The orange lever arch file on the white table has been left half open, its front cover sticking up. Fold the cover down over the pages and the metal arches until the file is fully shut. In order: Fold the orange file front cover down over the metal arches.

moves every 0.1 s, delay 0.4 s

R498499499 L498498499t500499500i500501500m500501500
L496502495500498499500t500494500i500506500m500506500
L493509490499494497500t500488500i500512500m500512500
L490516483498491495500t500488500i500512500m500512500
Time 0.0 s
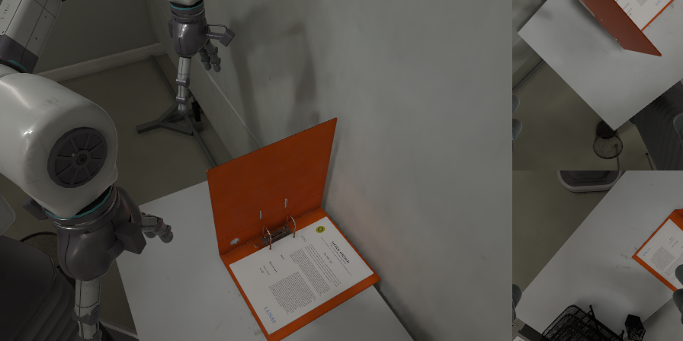C548 R462608304500600500532500595126t500425646i512574647m488574647e390565241 L469622420500600500468500405126t500575645i512426647m488426647e391583467

L487522478498487493500t500490500i500511500m500511500
L485526474498485492500t500493500i500511500m500511500
L486526474497485492500t500495500i500511500m500511500
L488528475497485492500t500495500i500511500m500511500
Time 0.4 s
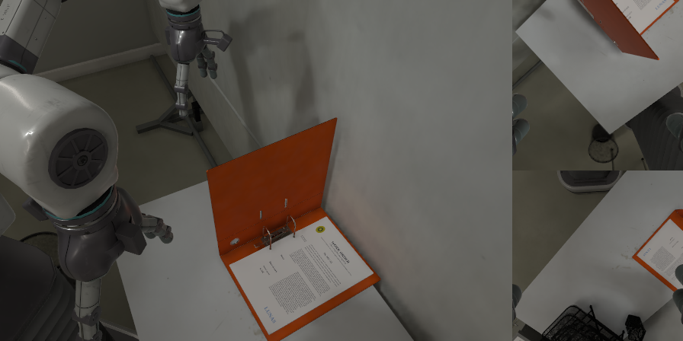C548 R462608304500600500532500595126t500425646i512574647m488574647e390565241 L468626416504600499475500403110t500564646i512437647m488437647e389585469

L490528476497485492500t500494500i500511500m500511500
L491529477497485492500t500493500i500511500m500511500
L492529477497485492500t500492500i500512500m500512500
L493529477497484492500t500491500i500512500m500512500e510495496
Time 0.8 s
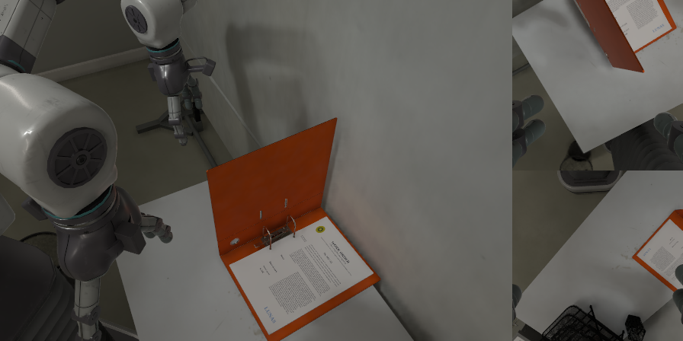C548 R461608304500600500532500595126t500425646i512574647m488574647e390565241 L463638405516599498497498400089t500556646i512450647m488450647e385586470

L494529478497484492500t500491500i500512500m500512500
L495529479498485492500t500491500i500505500m500505500
L496530479497485492500t500491500i500505500m500505500
L498527481497486493500t500489500
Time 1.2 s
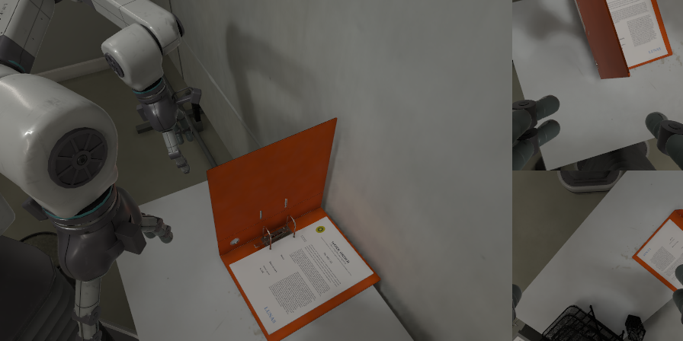C548 R461608304500600500532500595126t500425646i512574647m488574647e390565241 L461651396528596499519493402067t500548646i512463647m488463647e386584469

L499520486498489495500t500499499
L499512492499494496500t500492498i500508498m500508498
L498504496499498498500t500496500i500501500m500501500
hold
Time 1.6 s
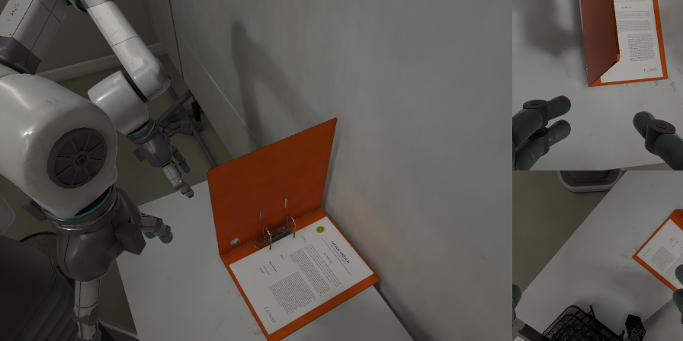C548 R462608304500600500532500595126t500425646i512574647m488574647e390565241 L460664387538593503539487409049t500536646i512471647m488471647e398586467

Lt500497500i500501500m500501500
Lt500498500i500499500m500499500
Li500499500m500499500
L499498500
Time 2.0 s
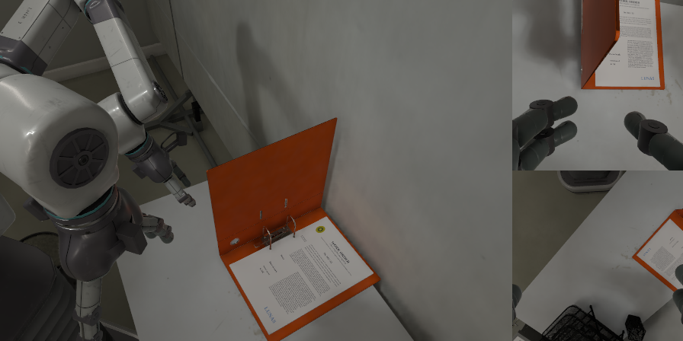C548 R461608304500600500532500595126t500425646i512574647m488574647e390565241 L460668385540591504544484411040t500531646i512474647m488474647e402587466

L498497500
hold
hold
hold
hold
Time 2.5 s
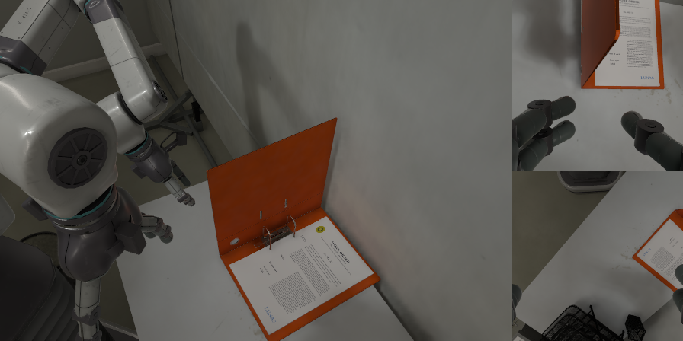C548 R462608304500600500532500595126t500425646i512574647m488574647e390565241 L460668385540591504544484411039t500529645i512473647m488473647e401587466

Le503510502
Le506527507
Le508540510
Le507548510
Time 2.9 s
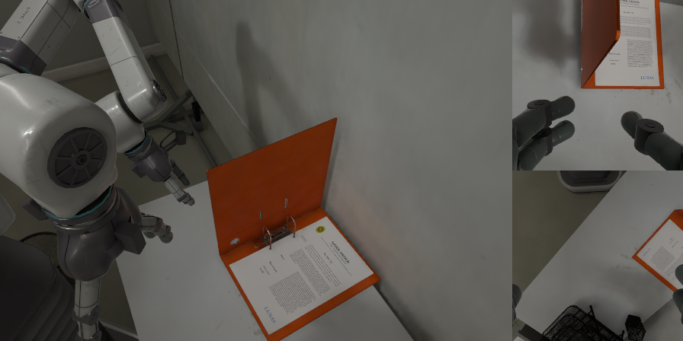C548 R461608304500600500532500595126t500425646i512574647m488574647e390565241 L460667385540591504544484411039t500529645i512473647m488473647e401587466

Le509556510
Le506543505
hold
Le505524501
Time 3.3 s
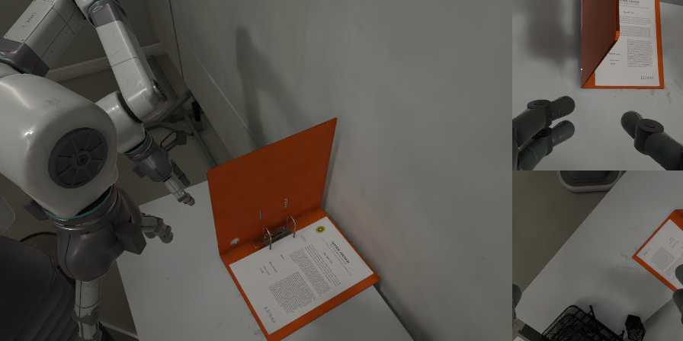C548 R461608304500600500532500595126t500425646i512574647m488574647e390565241 L460667385540592504544485411039t500529645i512473647m488473647e403599469

L498499500501499500500e504518500
Le504521501
hold
hold
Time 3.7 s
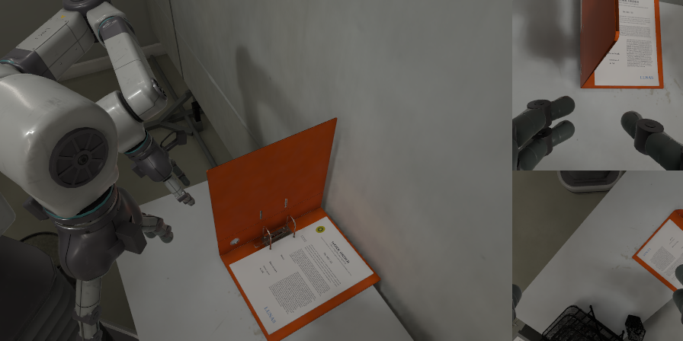C548 R462608304500600500532500595126t500425646i512574647m488574647e390565241 L460667385540592504544485411039t500529645i512473647m488473647e404609471

Le502506500
hold
hold
hold
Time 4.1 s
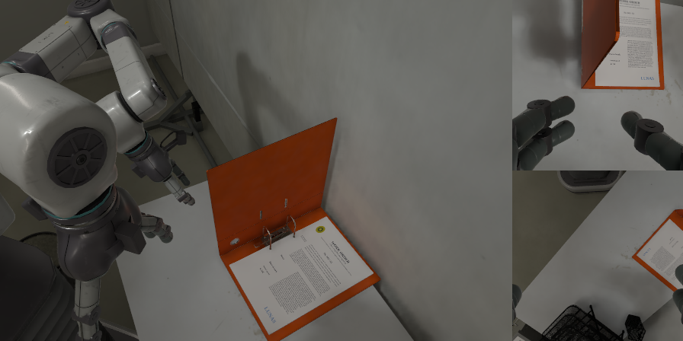C548 R462608304500600500532500595126t500425646i512574647m488574647e390565241 L460668385540592504544485412039t500529645i512473647m488473647e405614471

Re502500502 L498498499e501505500
Le502505500
hold
hold
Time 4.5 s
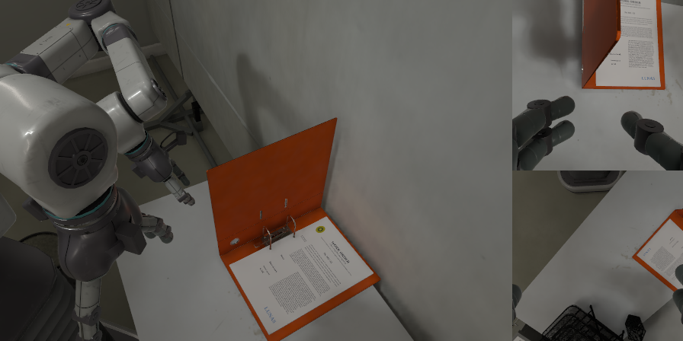C548 R462608304500600500532500595126t500425646i512574647m488574647e390565241 L460668385540592504544485412039t500529645i512473647m488473647e405615471

hold
hold
hold
Le501501499
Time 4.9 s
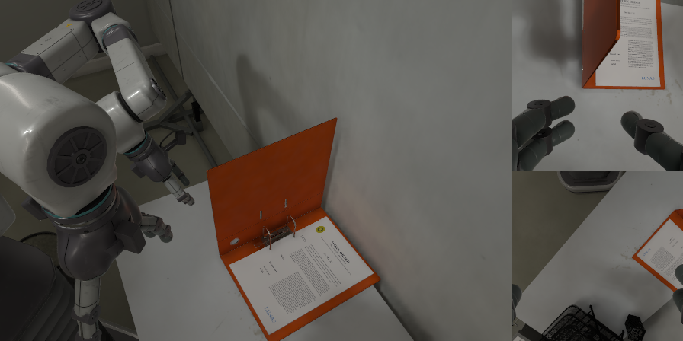C548 R461608304500600500532500595126t500425646i512574647m488574647e390565241 L460667385540592504544485412039t500529645i512473647m488473647e405616471

Le501501499
Le501501499
Le501501500
Le501501500
L499499500t500499500i500501500m500501500e500501501
L507502504t500495500i500505500m500505500
L519507509e498499502
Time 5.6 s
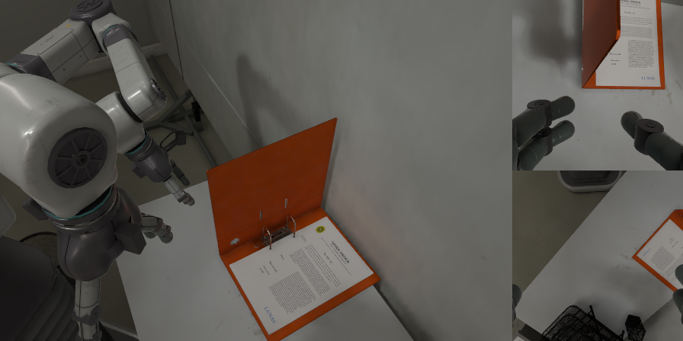C548 R461608304500600500532500595126t500425646i512574647m488574647e390565241 L460667385540592504544485412039t500529645i512473647m488473647e405616471

Re501499502 L526509513t500495500i500505500m500505500e497509501
L527509515t500495500i500505500m500505500e498508501
L529507515t500495500i500505500m500505500e499507500
L529507516t500495500i500505500m500505500e500504500
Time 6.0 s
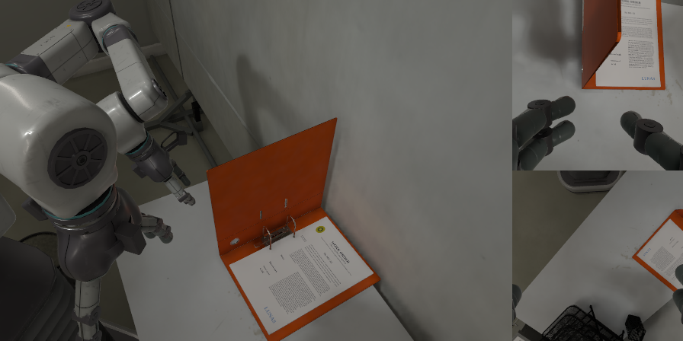C548 R461608304500600500532500595126t500425646i512574647m488574647e390565241 L462669386540592504544485412034t500526645i512475647m488475647e404616471

L520506511t500495500i500505500m500505500e501503500
L508503505t500495500i500505500m500505500e501501499
L503500500t500495500i500505500m500505500e503501499
L501498497502500499500t500495500i500505500m500505500
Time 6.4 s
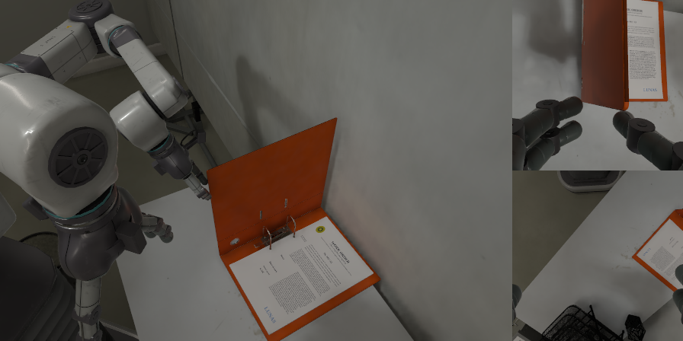C548 R461608304500600500532500595126t500425646i512574647m488574647e390565241 L473672392540592504544485412022t500520645i512481647m488481647e404618471

L502498493504501500500t500495500i500505500m500505500
L504499489505501500500t500495500i500505500m500505500e523501490
Re500498502 L507500485508500500500t500495500i500505500m500505500e532495483
L510500479511501499500t500495500i500505500m500505500
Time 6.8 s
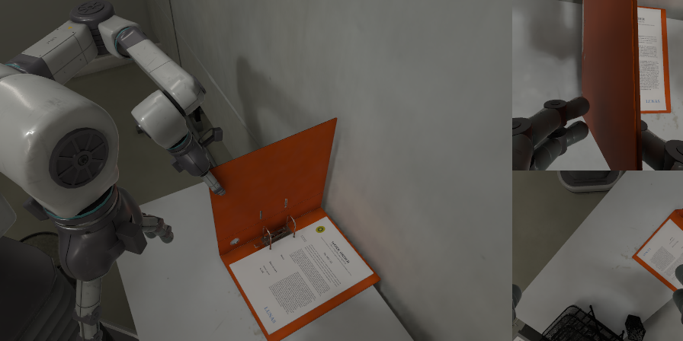C548 R462608304500600500532500595126t500425646i512574647m488574647e390565241 L477674394540592505544485412011t500514645i512486647m488486647e405618471

R498500499 L513502472516502499500t500499499i500501499m500501499
L516503467518503500500t500496498i500503498m500503498e558490453
L515508467518503501500t500493496i500506497m500505497
L515509467519504500500t500491496m500506498
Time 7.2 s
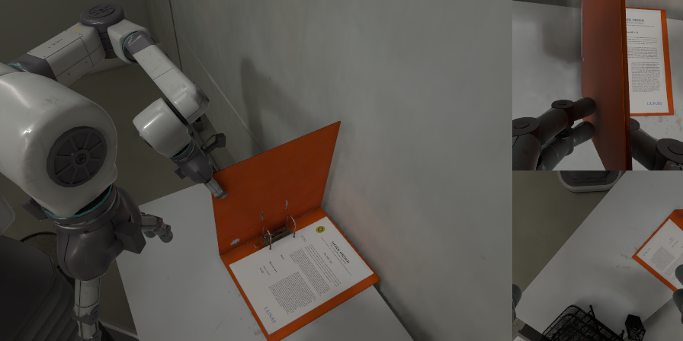C548 R462608304500600500532500595126t500425646i512574647m488574647e389564241 L479674390540591511543492410001t500509646i512491647m488491647e417618465

L515512469518505500500
L514514470517506501500i500506498
L513516471517507501500
L513519472517507502500
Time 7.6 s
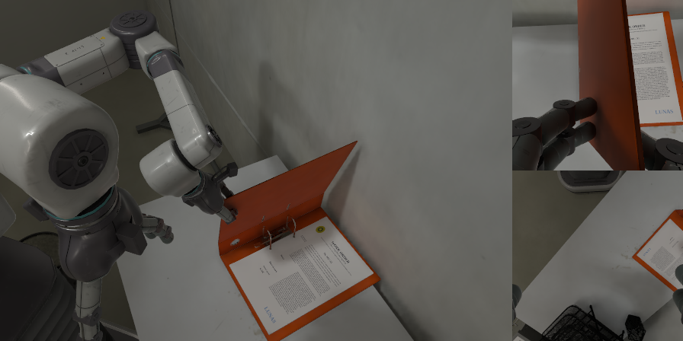C548 R462608304500600500532500595126t500425646i512574647m488574647e389564241 L487677377540585533539517410000t500509645i512492646m488492646e440615444

L512521474517507502500
L511522475516508502500e514501446
L510524477516508503500e510500447
L510525479516509504500
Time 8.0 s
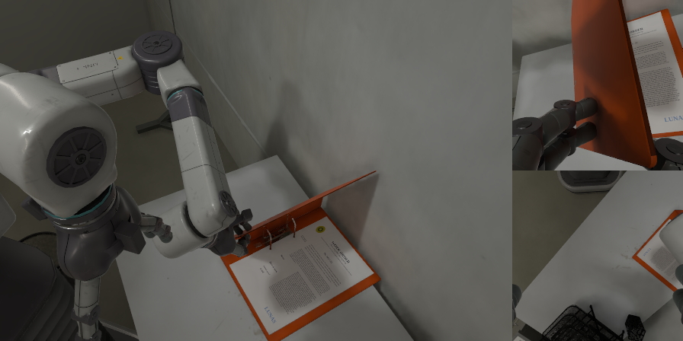C548 R461608304500600500532500595126t500425646i512574647m488574647e389564241 L494685363542574553529544415000t500509645i512492647m488493646e452617421

L509527480515509505500
L508528482515509505500
L507529484515509505500
L506530486514510506500
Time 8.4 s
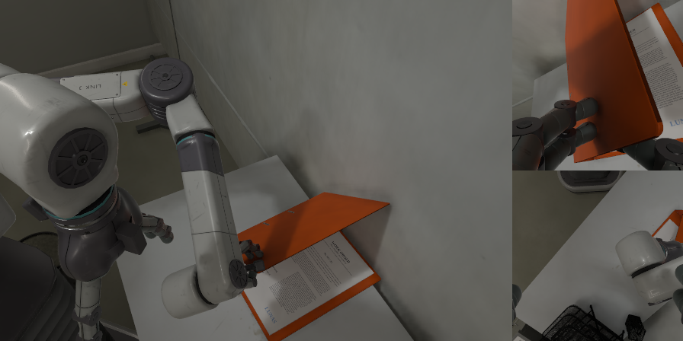C548 R462608304500600500532500595126t500425646i512574647m488574647e389564241 L499694355544563564519563424000t500509646i512493647m488493646e457618399

L505531488514510507500
L503532490514510507500
L502532492513510508500
L502532494513510509500
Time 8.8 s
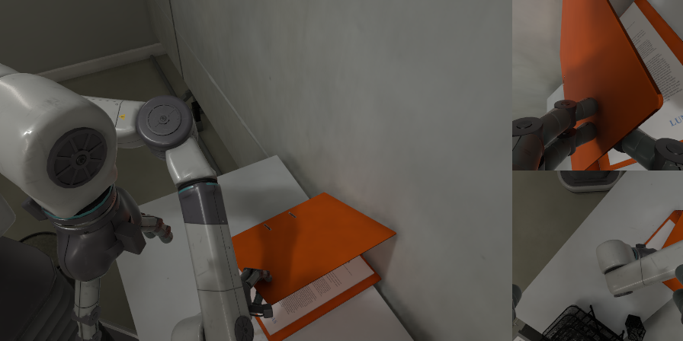C548 R462608304500600500532500595126t500425646i512574647m488574647e389564241 L503707348548552571504579439000t500509646i512493647m488493646e456627382

L501529495512509508500
L499526497510507507500
L499521499508506506500
L499517500506505506500t500490495m500504498
